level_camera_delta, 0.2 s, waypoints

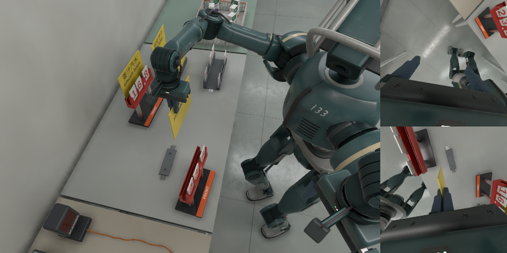R -96 648 527, 0 100 0, -94 0 33, 2. L 225 514 121, 0 100 0, -26 0 97, 110. Base. Camera 1822, -6 82 57, 100 7 0

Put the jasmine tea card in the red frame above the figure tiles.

R511501444500500500498 L500500500500500500500
